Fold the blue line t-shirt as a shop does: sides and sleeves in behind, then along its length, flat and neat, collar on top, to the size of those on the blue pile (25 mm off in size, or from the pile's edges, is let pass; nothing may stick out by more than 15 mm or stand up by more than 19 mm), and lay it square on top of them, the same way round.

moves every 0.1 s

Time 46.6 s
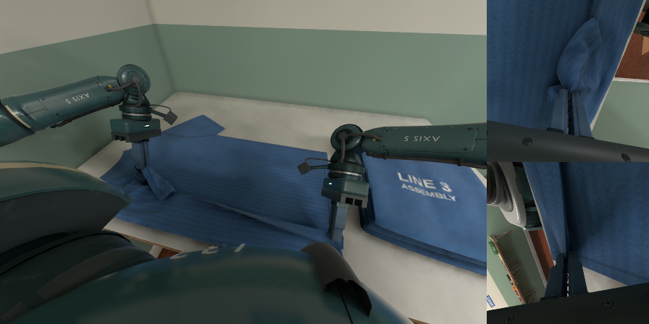C545 R548592280482564426515577563004e602522271 L429584325490589455479454414004e382540296 E524546

Re500501499 L502505508496500502500e508494512
Re500500499 L503509514493500502500e513492519
L504512517490500502500e518493524
Re498499501 L504511518488500503500e521492527
L503509513490500503500e519493522
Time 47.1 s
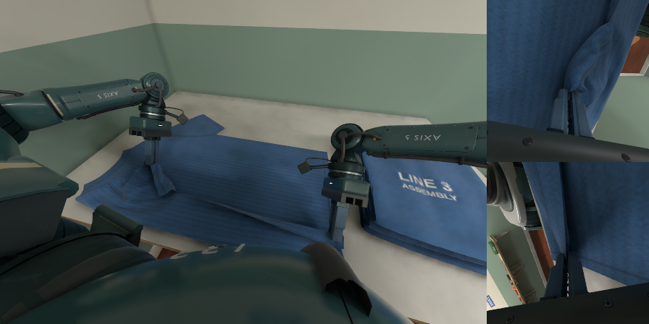C545 R548592280482564426515577563004e602521271 L431588331487581443481441421004e390537306 E524546

L502508510494500502500e514498516
L502507509495500501500e512498512
L502506507496500501500e511497511
L502504505497500501500
hold
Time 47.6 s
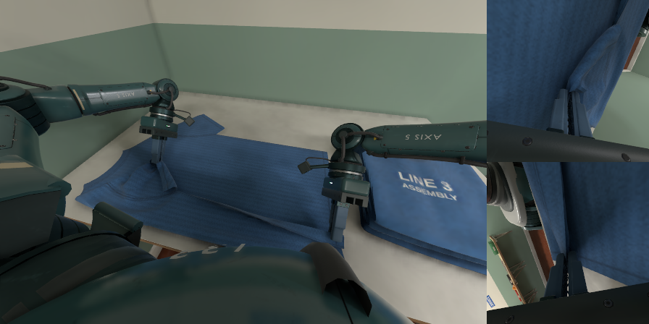C545 R548592280482564426515577563004e602521271 L432592336485574435483433428004e396535313 E524546

hold
hold
L500500502
R500500501 L501500504
L502500505
R501500501 L501500505
